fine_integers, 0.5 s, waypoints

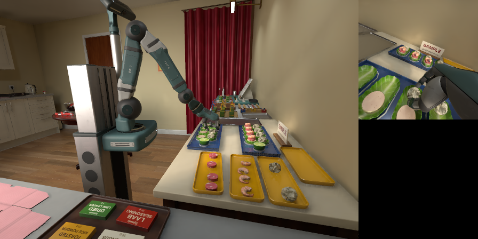R 458 122 39, 8 35 -93, 98 -22 0, 19, tips 15 24 125, 15 71 126, 7 44 71. Base. Camera 424 -799 314, -15 96 -23, 99 14 -4
45847,12243,3943,-22507,-18017,-4185,1894,1520,2360,12468,1501,7127,12584,664,4382,7091,0,0,0

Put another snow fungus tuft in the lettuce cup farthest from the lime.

45849,12249,4334,-22538,-18013,-4177,1848,1527,2350,12466,1490,7018,12582,666,4369,7402,-8,1,1
